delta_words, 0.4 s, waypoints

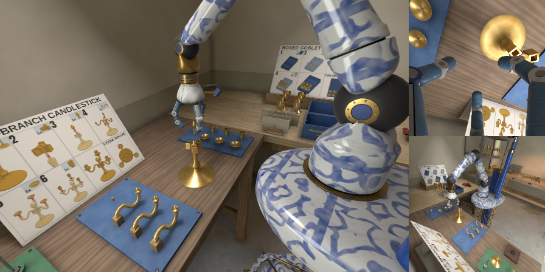R -54 303 615, 0 100 0, -58 0 -81, 67, tips 0 -42 146, 36 21 147, -36 21 147. Base. Camera 1274, -2 50 87, 100 5 0

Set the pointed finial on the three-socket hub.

R left 7 down 43 away 148 ccw 23 open 1t500500500i500500500m499501500 B500500500
